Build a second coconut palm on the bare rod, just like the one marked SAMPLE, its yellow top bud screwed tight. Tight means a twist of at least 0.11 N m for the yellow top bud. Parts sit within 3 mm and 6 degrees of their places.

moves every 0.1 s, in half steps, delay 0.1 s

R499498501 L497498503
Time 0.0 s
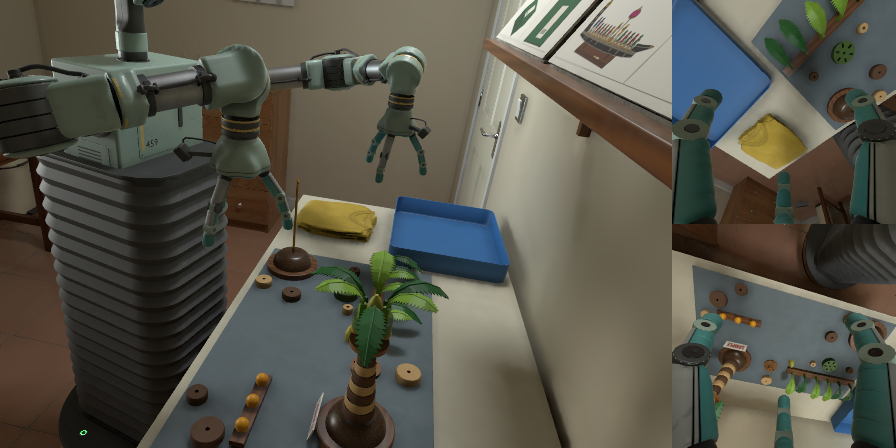C526 R464591435500600500543500590142t500418647i571541647m429541647e404543399 L540593529500600500457500410142t500582647i571459647m429459647e503547589

R499492501 L499492501
R499478501e504482501 L497478500e500482492
R496458501e504464501 L497458500e500464492
R496446501e504450501 L496446501e502450493
R496448501e504450501 L496448501e502452493
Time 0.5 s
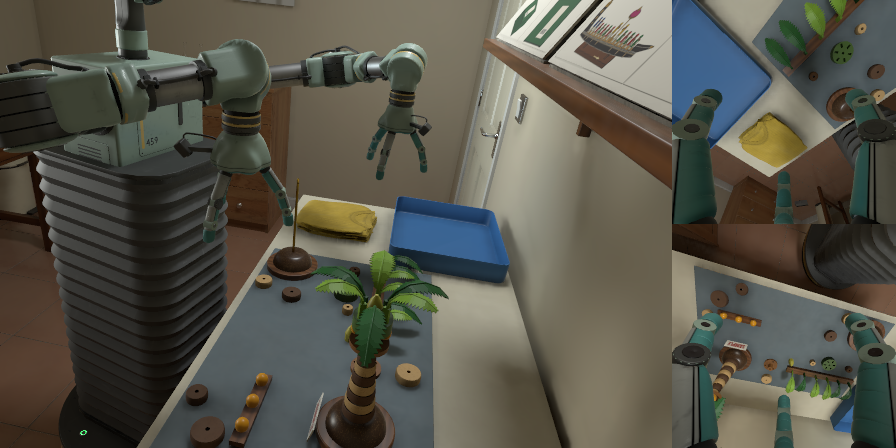C526 R464588435500600500543500590142t500418647i571541647m429541647e404540400 L541590529500600500457500410142t500582647i571459647m429459647e503544588

R499464501e506464500 L497464503e502466493
R499480501 L499482501
hold
hold
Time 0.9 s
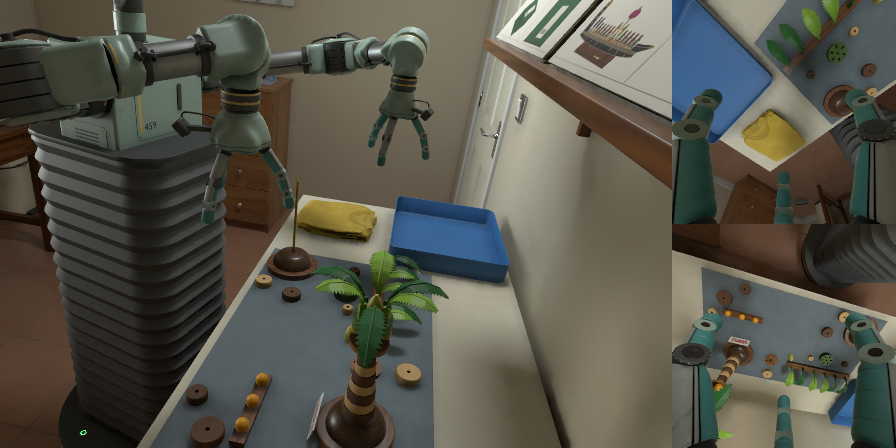C526 R464581435500600500543500590142t500418647i571541647m429541647e404533399 L540583530500600500457500410142t500582647i571459647m429459647e503537589

hold
L496494501
hold
B502498502
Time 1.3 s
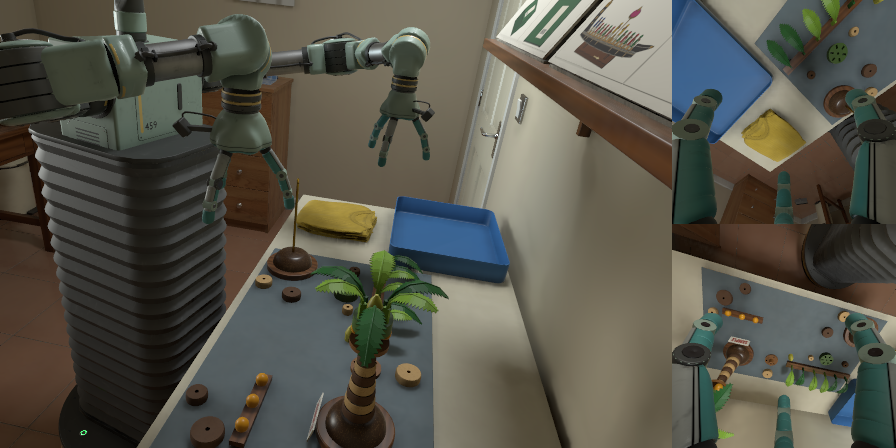C526 R464581435500600500543500590142t500418647i571541647m429541647e404533399 L541583529500600500457500410142t500582647i571459647m429459647e503537589

B509491512
B519480528
B530470543
B537463552
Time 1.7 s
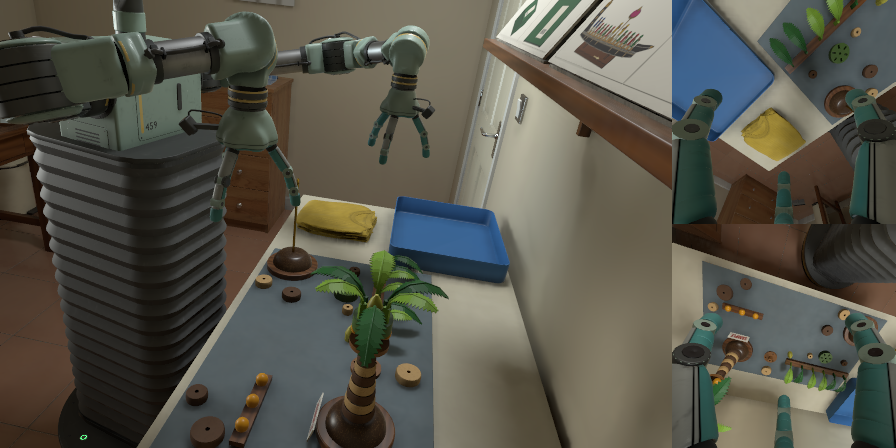C526 R469580435500600499539500592142t500418647i571541647m429541647e411533395 L541582532500600499461499408142t500582647i571459647m429459647e503537588

B541460555
B539461554
B533467547
B524476534
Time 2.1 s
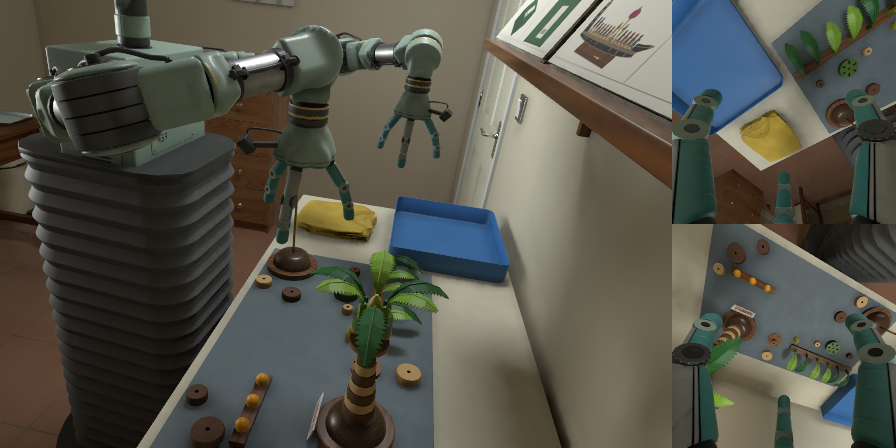C526 R493582425499600501525500597142t500418647i571541647m429541647e440533381 L550583532500600501475500403142t500582647i571459647m429459647e502537584

B512488517
hold
hold
R494496503
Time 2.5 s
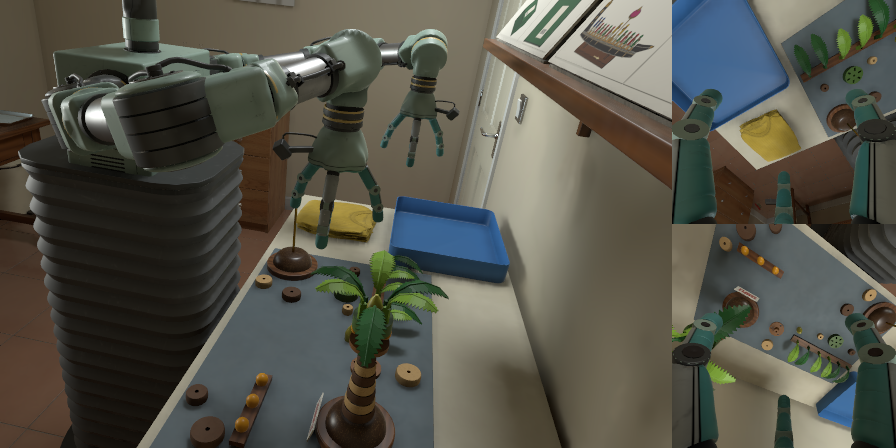C526 R502581425499600500518500598142t500418647i571541647m429541647e453533376 L552583536500600500482500402142t500582647i571459647m429459647e500537585

hold
hold
hold
hold
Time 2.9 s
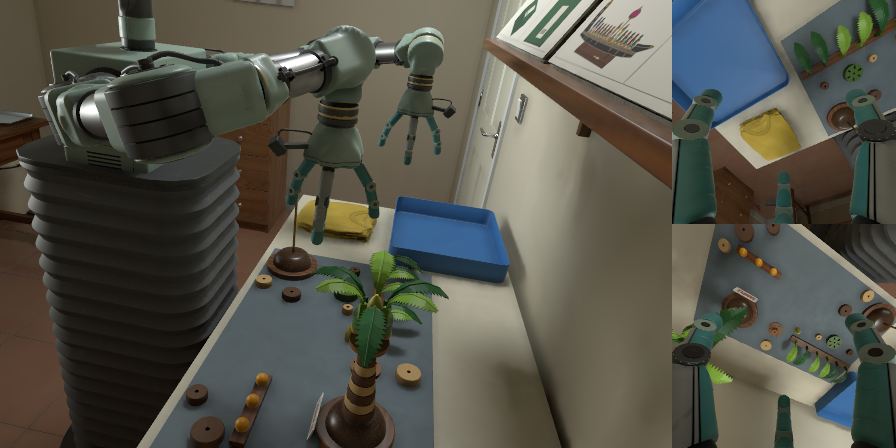C526 R501581426500600500519500598142t500418647i571541647m429541647e453533376 L552583537500600500482500402142t500582647i571459647m429459647e501537584

hold
hold
hold
hold
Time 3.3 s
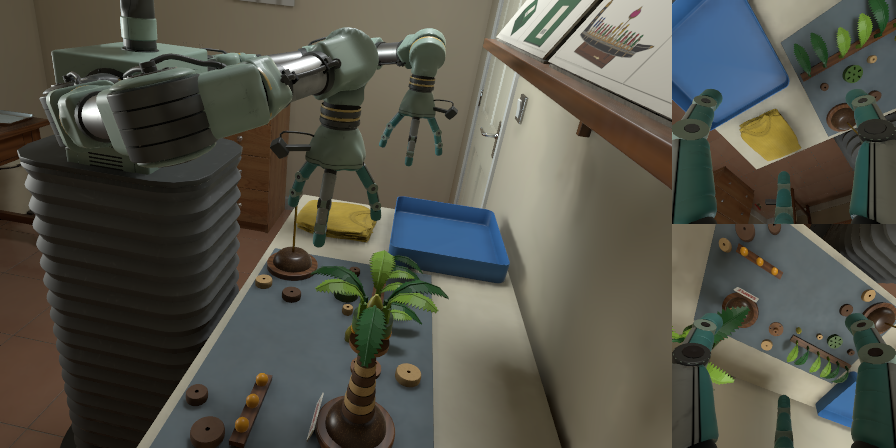C526 R502581425500600500519500598142t500418647i571541647m429541647e453533376 L552583536500600500482500402142t500582647i571459647m429459647e501537584

R480516497500502500500t500502500i499499500m501499500
R458536491500506500500t500510500i492495500m508495500
R428562484500512500500t500512500i490494500m510494500
R410578479500518500500t500510500i491495500m509495500
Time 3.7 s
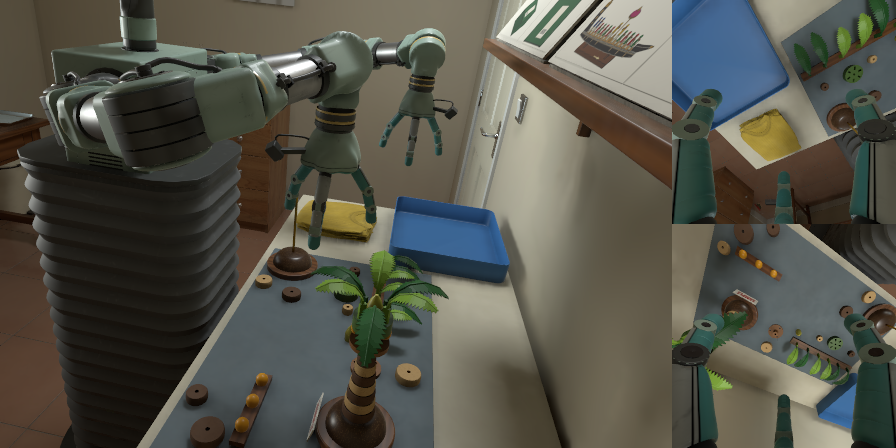C526 R499583425500600500520500598141t500422647i568539647m432539647e451535374 L552583536500600500482500402142t500582647i571459647m429459647e501537584

R399592473500522500500t500507499i491495499m509495499
R400598469500526500500t500506500i491495500m509495500
R407602459500534500500t500505500i491495500m510495500
R416604451500542500500t500506500i490494500m510494500
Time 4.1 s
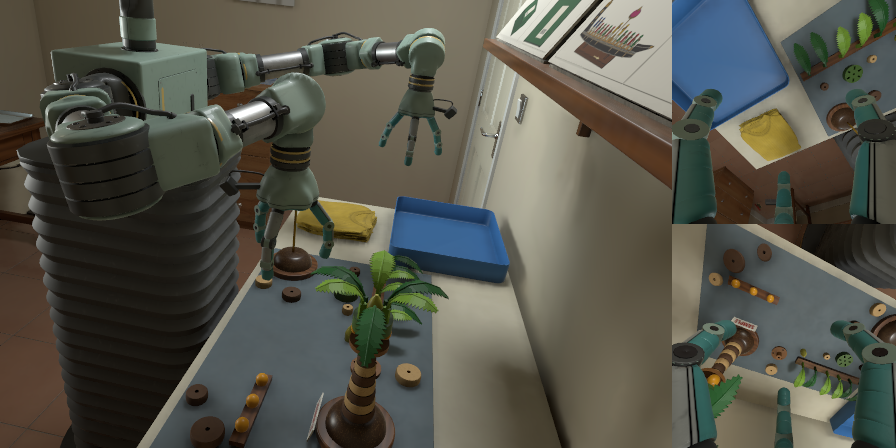C526 R483599420500600500532500595113t500434647i555532647m445532647e440546365 L552583536500600500482500402142t500582647i571459647m429459647e501537584

R429606438500550500500t500507500i490494500m510494500
R440604427501554501500t500508500i490494500m510494500
R447602414500552500500t500508500i490494500m510494500
R452596407500546500500t500508500i496498500m504498500
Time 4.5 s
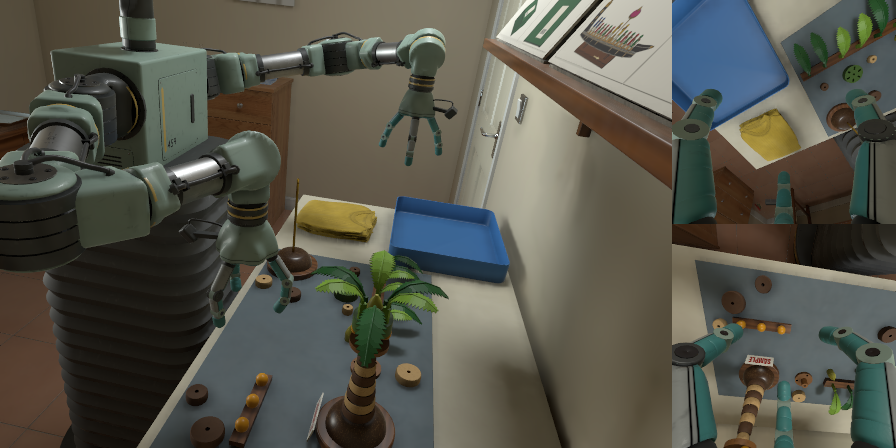C526 R470618410500600500558500582090t500442647i544525647m456525647e422557358 L552583536500600500482500402142t500582647i571459647m429459647e501537584

R455592402500538500500t500508500i496498500m504498500
R457586402500532500500t500508500i497499500
R462576409499526499500t500501500m503498500 L497498503
R467562423499518499500t500502500i494496499m506496499
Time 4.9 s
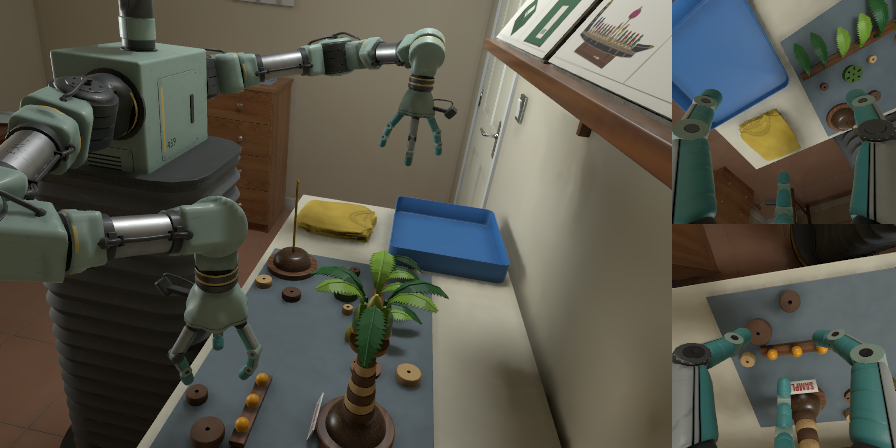C526 R462636393500600501577500564075t500452647i538522647m462522647e404562355 L552583536500600500482500402142t500582647i571459647m429459647e501537584

R477542445499512499500i499499500m501500500
R485526464t500505499i496497499m504498499
R492512483500504500500t500503500i502501500m498501500
Rt500502500i499499500m501499500
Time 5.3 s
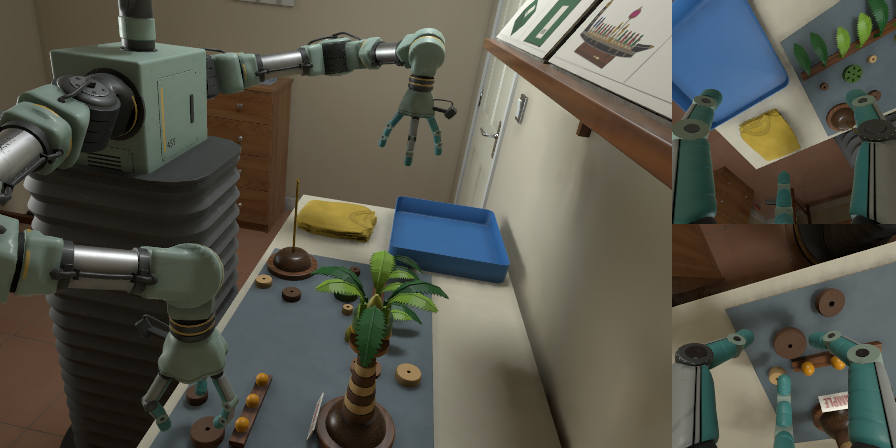C526 R458645381500600500582500557068t500454647i535520646m465520646e397561354 L552583536500600500482500402142t500582647i571459647m429459647e501537584

Rt500502500i502502500m498501500
hold
Rm498501500
R499496501
hold
R499510501
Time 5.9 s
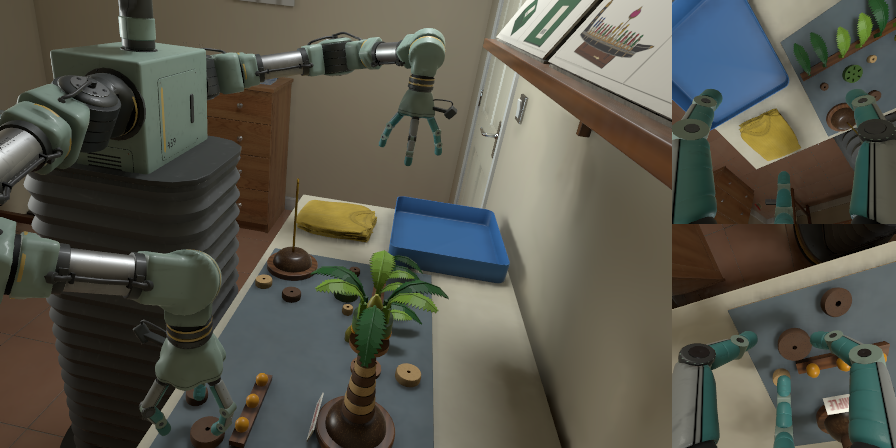C526 R457646380500600501583500556068t500458646i536521646m464521646e396561354 L552583536500600500482500402142t500582647i571459647m429459647e501537584

R500532503497500500500
R501550504
R500550503
R500536503t500508500i493496500m507496500
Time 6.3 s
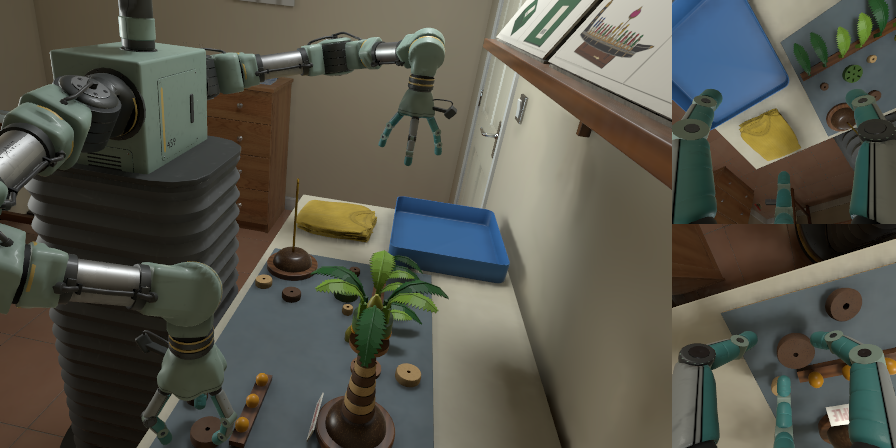C526 R458652380500600500583500556068t500458646i536521646m464521646e398563354 L552583536500600500482500402142t500582647i571459647m429459647e501537584

R497518503t500501500i498498500m502499500
R497506503t500503500i496497500m505497500e511498500
Rt500505500i496497500m504498500
Rt500504500
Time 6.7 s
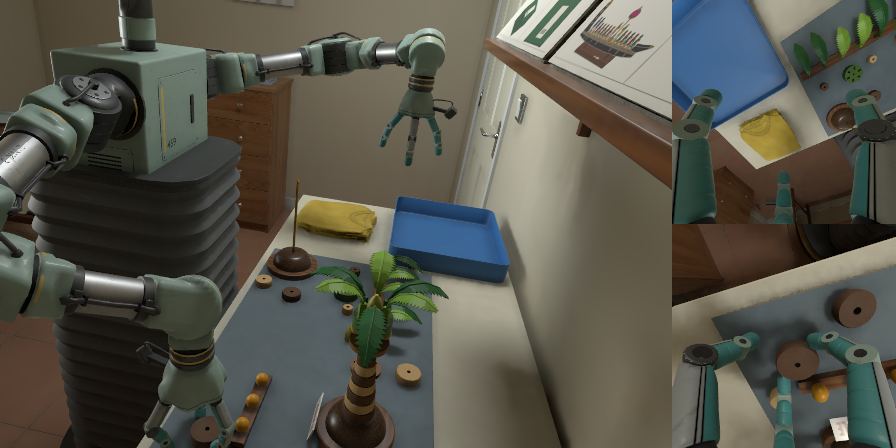C526 R457656380500600499583500556059t500461646i532519646m468518646e400565355 L552583536500600500482500402142t500582647i571459647m429459647e501537584

Rt500504500i500501500m500501500
Rt500501500i498499500m502499500
Rt500502500i495498499m505498499
hold
Rt500502500i495498499m505497499
Rm505498499
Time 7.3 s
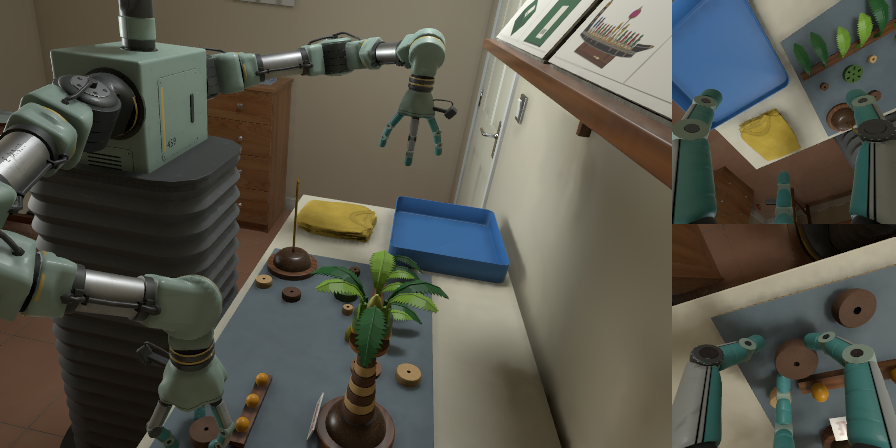C526 R457656380500600499583500556052t500467646i531516647m469517647e400564355 L552583536500600500482500402142t500582647i571459647m429459647e501537584

hold
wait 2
R497494503
hold
hold
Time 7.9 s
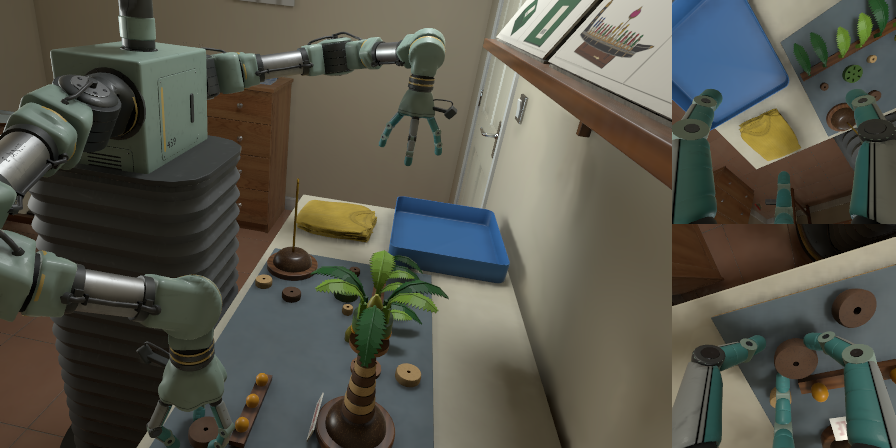C526 R457656380500600499583500556051t500468646i531516647m469516647e400564355 L552583536500600500482500402142t500582647i571459647m429459647e501537584

Ri495499499
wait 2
R499474504
R500448511500496500500
R505422531500488500500
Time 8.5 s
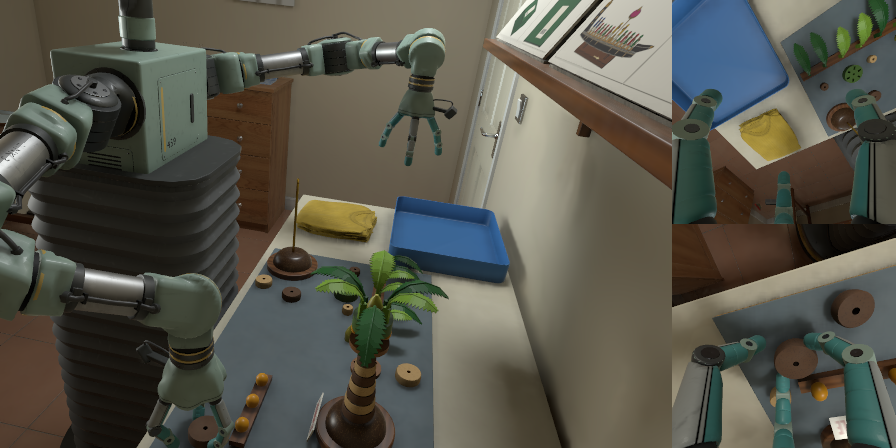C526 R457655380500600499583500556051t500468646i531516647m469516647e400564355 L552583536500600500482500402142t500582647i571459647m429459647e501537584

R508408557500480500500
R512394578500472500500
R516384591500466500500
R517380598500464500500
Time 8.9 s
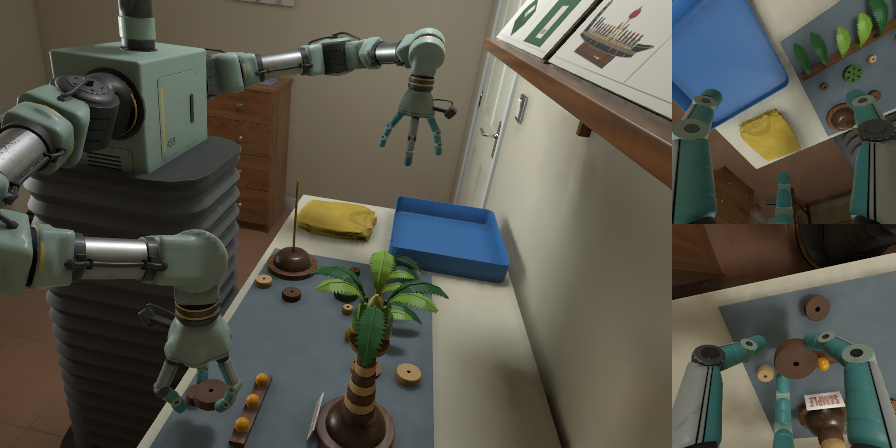C526 R459640388500600499576500564051t500468646i531516647m469516647e400561354 L551583536500600500482500402142t500582647i571459647m429459647e501537584

R517380601500462500500
R518386605500462500500e604470515
R521392611501458501500
R523400618501456501500
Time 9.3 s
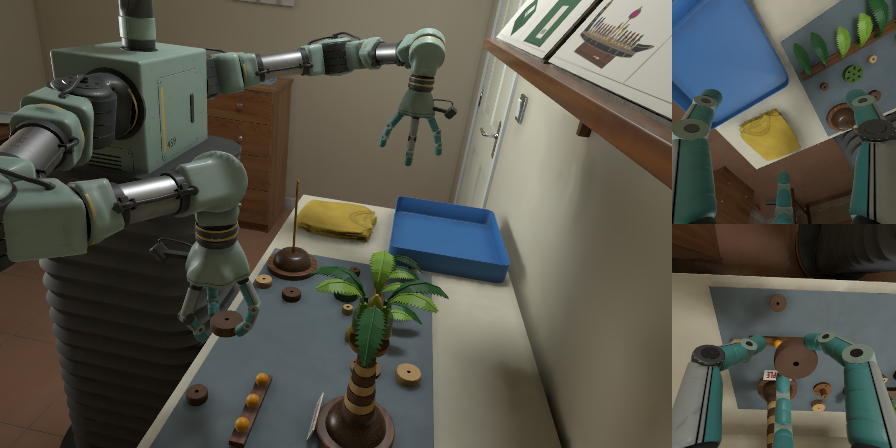C526 R462619405501600499560500580051t500468646i531516647m469516647e413558355 L552583536500600500482500402142t500582647i571459647m429459647e501537584

R524408625501454501500
R528420632500452500500
R531430638500450500500
R534442640500446500500
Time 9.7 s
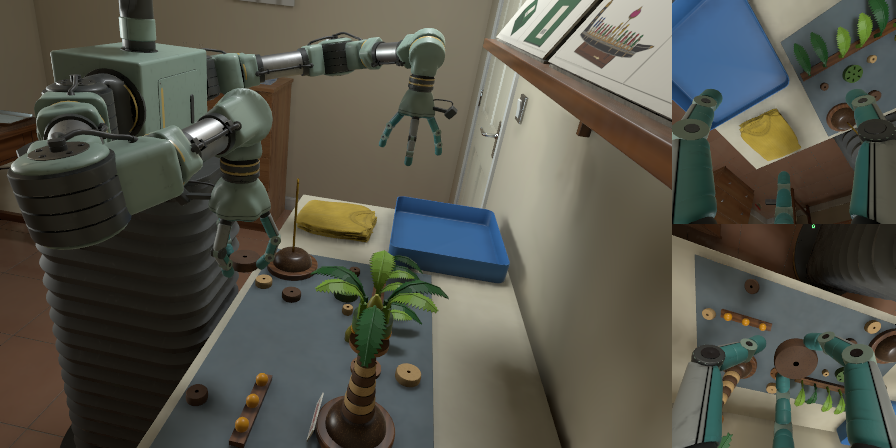C526 R467603427501600500535500594051t500468646i531516647m469516647e438550364 L552583536500600500482500402142t500582647i571459647m429459647e501537584

R535452645500446500500
R536464646500444500500
R536472649501444501500
R538478648501444501500
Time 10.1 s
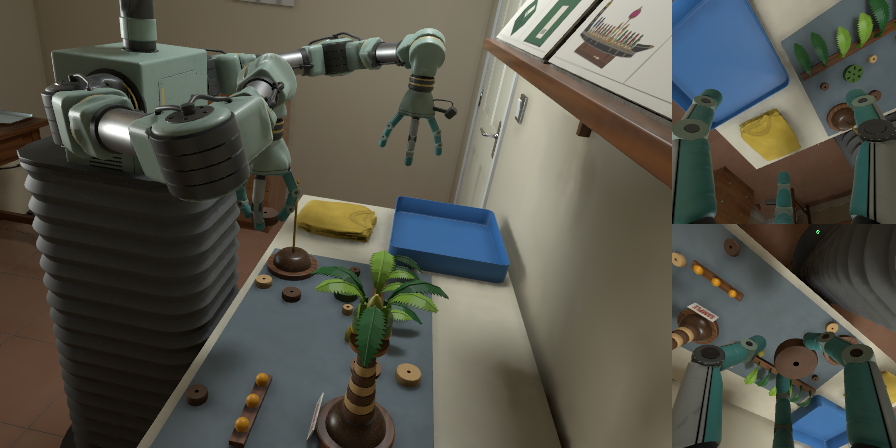C526 R473594452501600499503501600051t500468646i531516647m469516647e464543384 L552583536500600500482500402142t500582647i571459647m429459647e501537584

R538482648503446500500
R538486648501450499500
R536488649501452499500
R536492649501456499500
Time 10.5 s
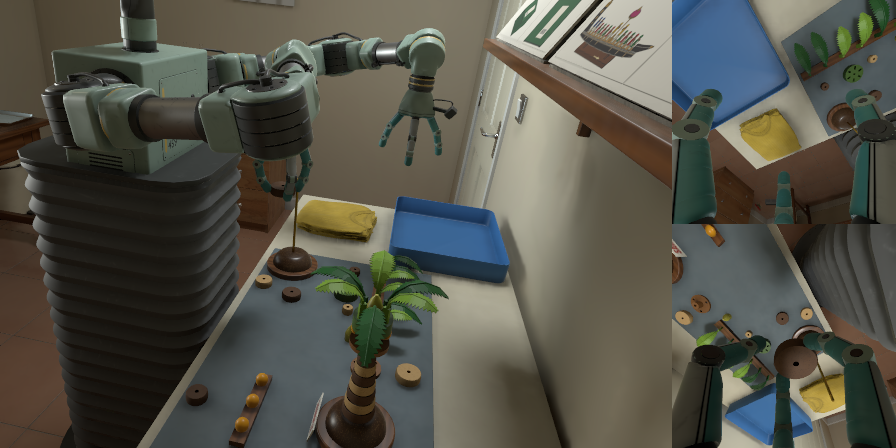C526 R480591479500600500469500595051t500468646i531516647m469516647e479538410 L552583537500600500482500402142t500582647i571459647m429459647e501537584

R535494645501462499500
R529500630501472499500
R524502611501482499500
R519504579503490497500
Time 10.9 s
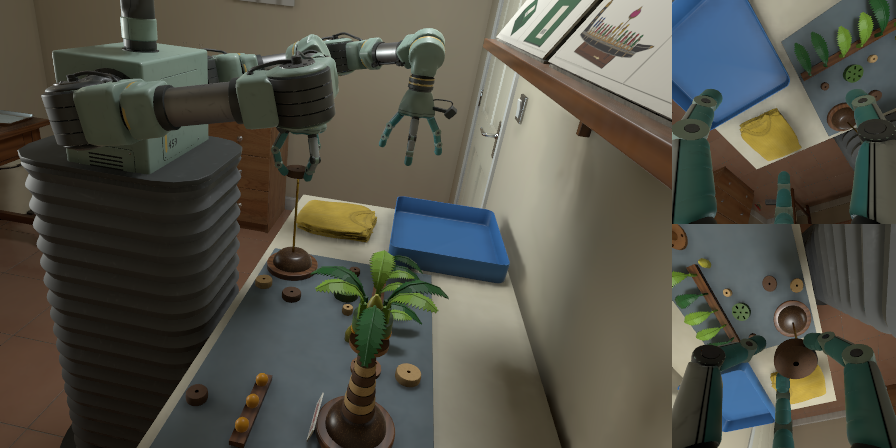C526 R487590505500600499447501585051t500468646i531516647m469516647e486535436 L552583537500600500482500402142t500582647i571459647m429459647e501537584

R511502551
R504502524
hold
R499498499
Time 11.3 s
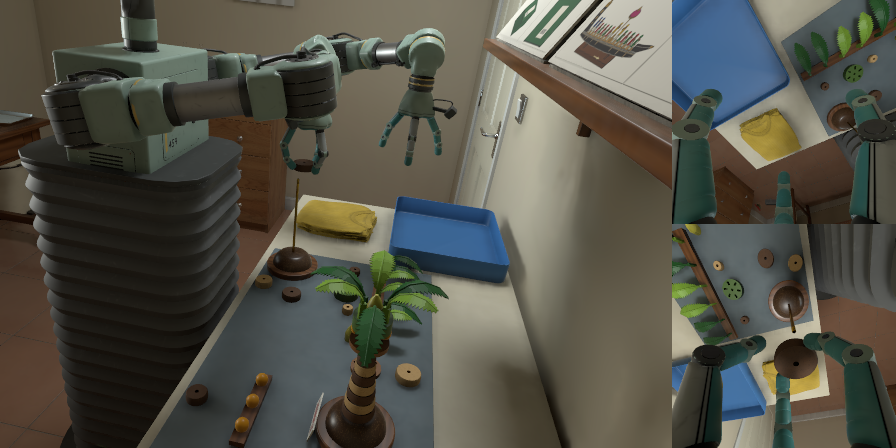C526 R490591517500600500443500582051t500468646i531516647m469516647e486535447 L552583537500600500482500402142t500582647i571459647m429459647e501537584

hold
hold
hold
hold
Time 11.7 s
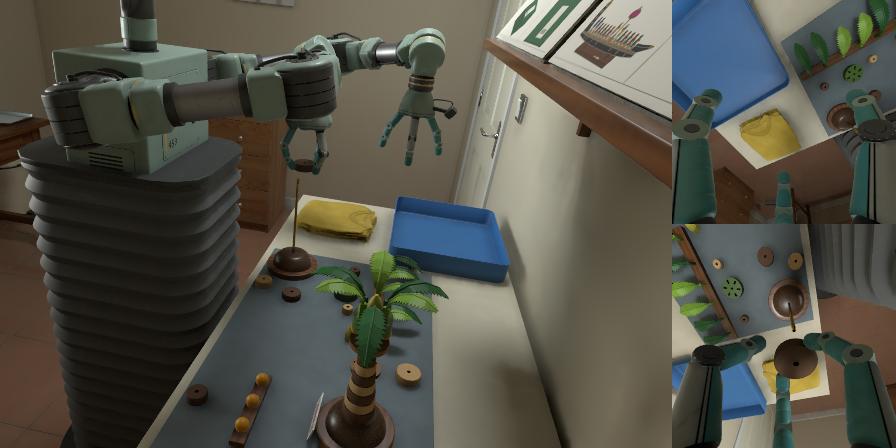C526 R490591517501600500443500582051t500468646i531516647m469516647e486535447 L552583537500600500482500402142t500582647i571459647m429459647e501537584

R496498496
hold
R496498496
hold
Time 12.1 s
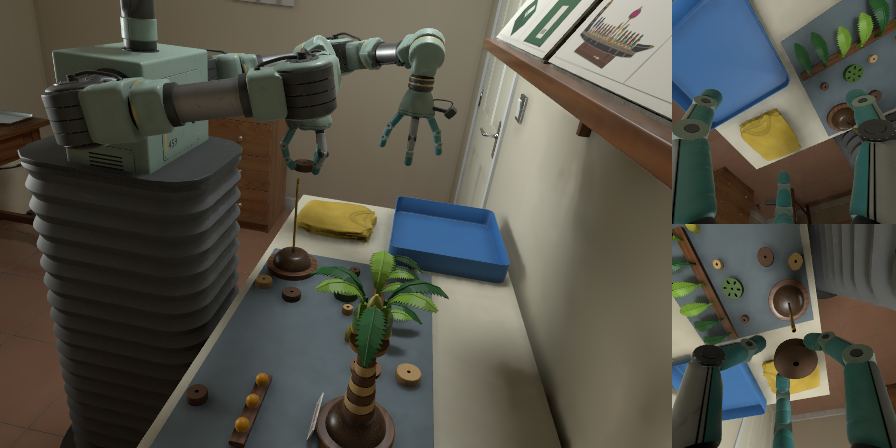C526 R490591517501600500443500582051t500468646i531516647m469516647e486535447 L552583537500600500482500402142t500582647i571459647m429459647e501537584

hold
R490502481
R483506466501500501500
R481512460
R483514469
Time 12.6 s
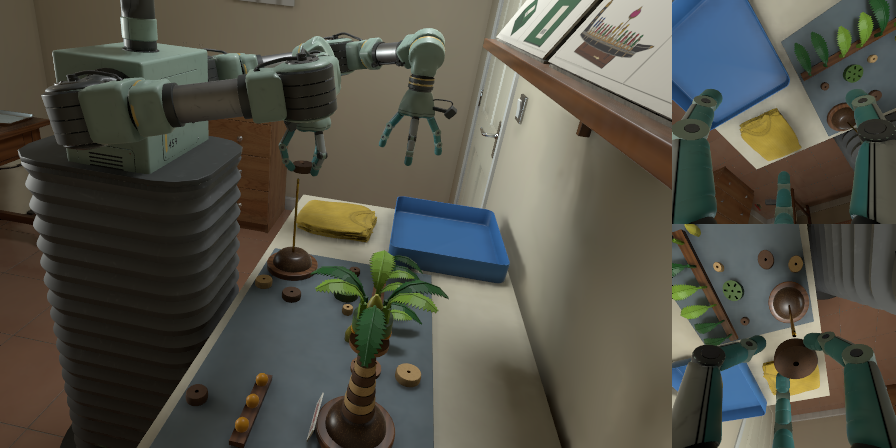C526 R489592514501600500444500583051t500468646i531516647m469516647e486535444 L552583537500600500482500402142t500582647i571459647m429459647e501537584

R489514483
R494512491
R496512499
R497512500
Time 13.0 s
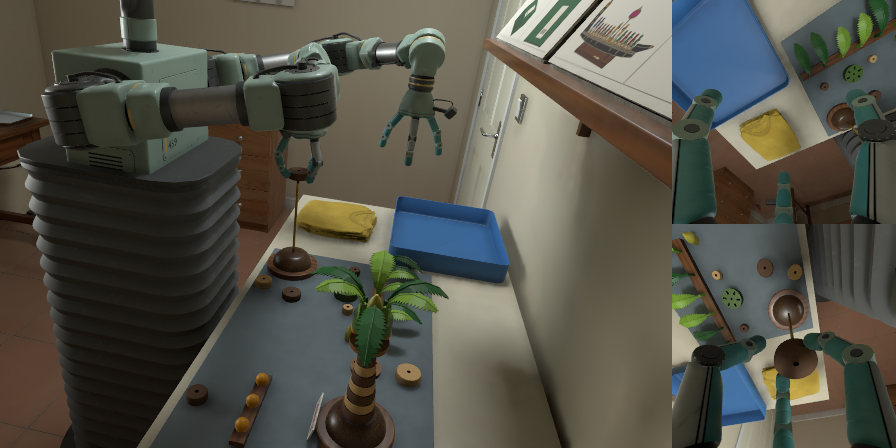C526 R487595510500600501444499583051t500468646i531516647m469516647e487538440 L552583536500600500482500402142t500582647i571459647m429459647e501537584

R496510499
R497506497
R497504497
hold
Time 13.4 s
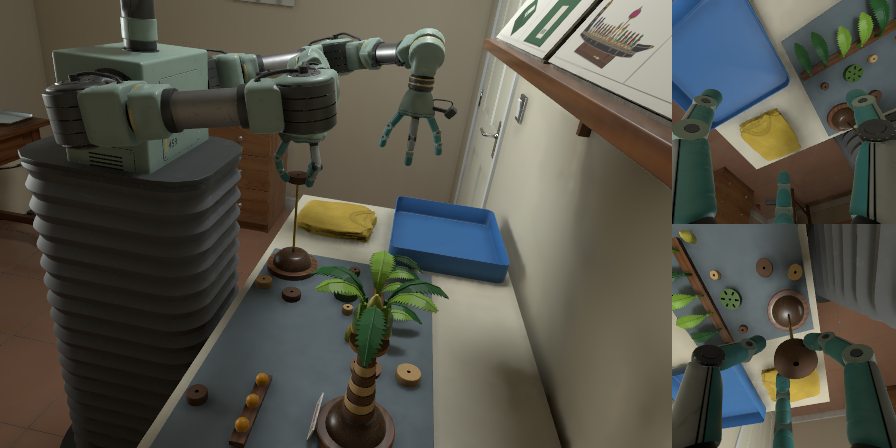C526 R487597510500600501443499582051t500468646i531516647m469516647e487539440 L552583537500600500482500402142t500582647i571459647m429459647e501537584

hold
hold
R497510497503500503500
R497526497507500504500
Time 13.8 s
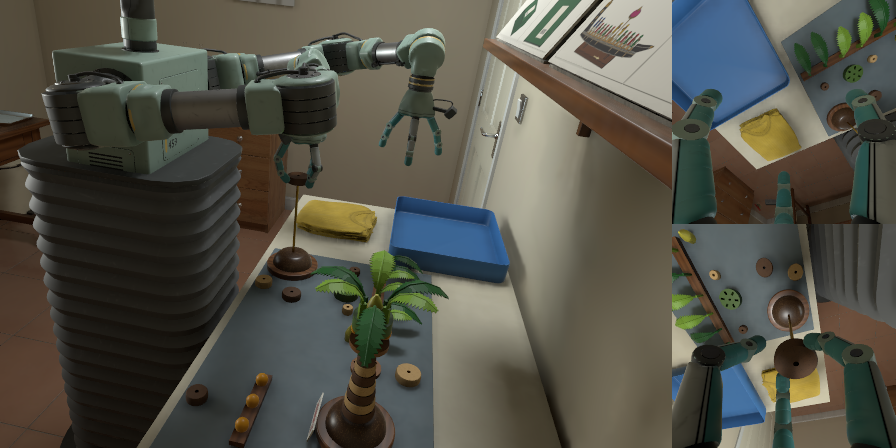C526 R487597510500600501443499582051t500468646i531516647m469516647e487540440 L552583537500600500482500402142t500582647i571459647m429459647e501537584

R499538496514500509500
R500544494520500512500
R500544494522500514500
R499544493524500516500
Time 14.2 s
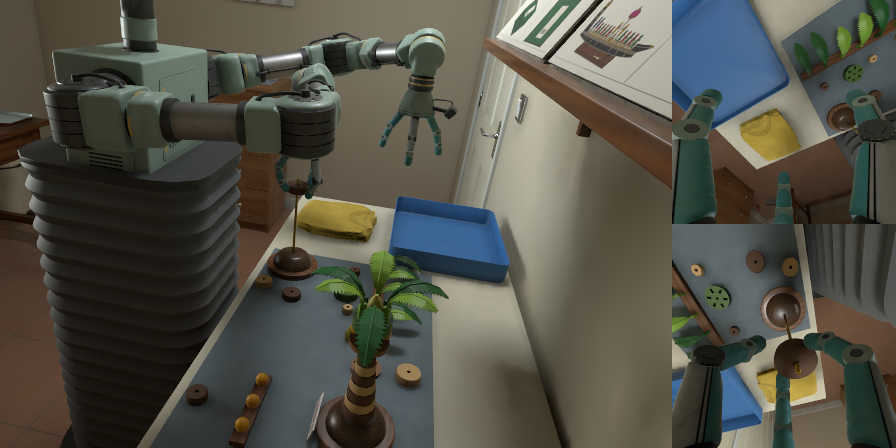C526 R487604510494599509444489582051t500468646i531516647m469516647e488547436 L552583537500600500482500402142t500582647i571459647m429459647e501537584

R499544496525500517500
R499544496525500517500
R499544496524500516500
R499544496520500512500
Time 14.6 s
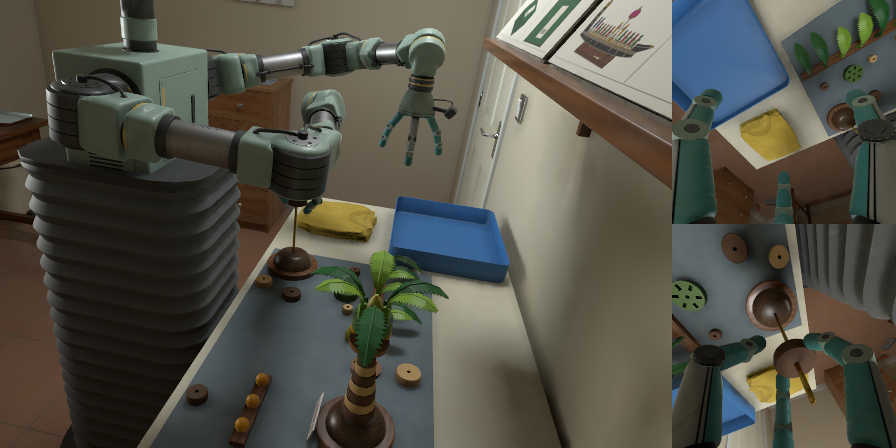C526 R487612510484596524446471579051t500468646i531516647m469516647e486561428 L552583537500600500482500402142t500582647i571459647m429459647e501537584

R497550497513500507500
R499560499
R496568499
R497574497
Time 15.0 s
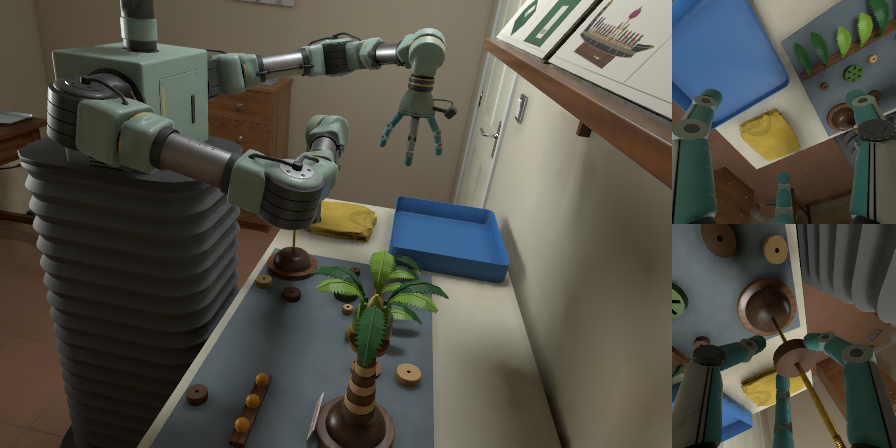C526 R487622510479593531447463576051t500468646i531516647m469516647e484572424 L552583537500600500482500402142t500582647i571459647m429459647e501537584

R497574497
R497574497
R496572499
R496566499
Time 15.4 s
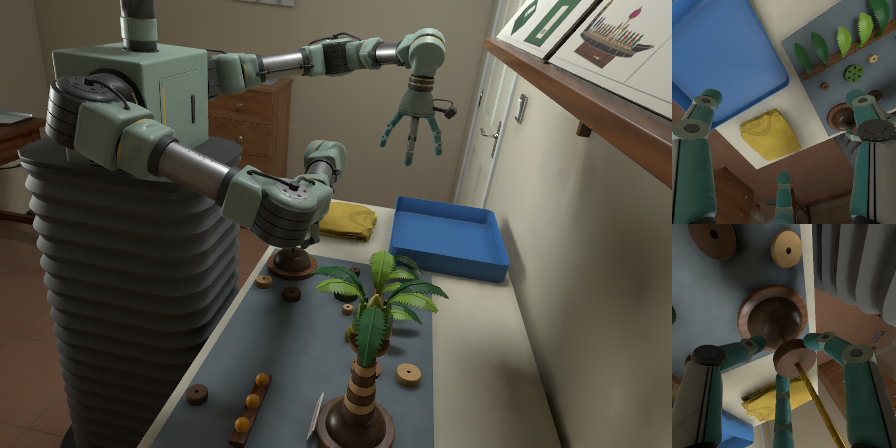C526 R487636510479593531447463576051t500468646i530516646m469516647e482580424 L552583537500600500482500402142t500582647i571459647m429459647e501537584

R499550499
R499532499
R499516499t500497500i498501500m502501500
R496506499t500493500i503503500m497503500
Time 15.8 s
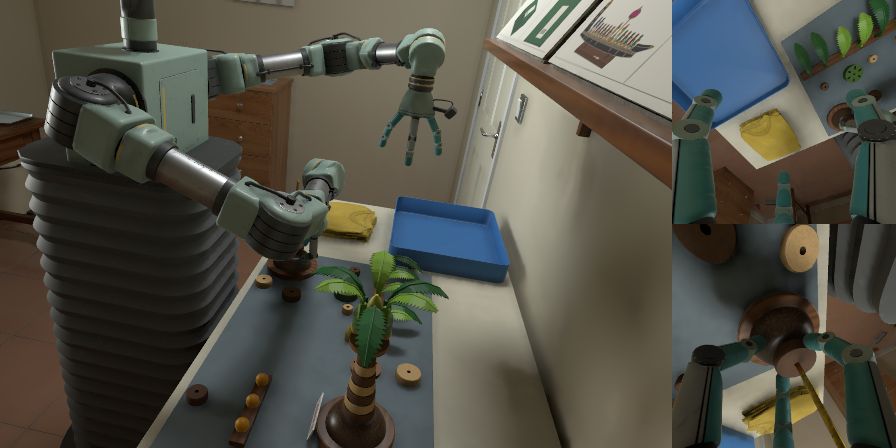C526 R487645510479593531447463576051t500468646i530516647m469516647e480586424 L552583537500600500482500402142t500582647i571459647m429459647e501537584

Rt500490500i506505500m494505500
Rt500492500i506505500m494505500
hold
R499496499
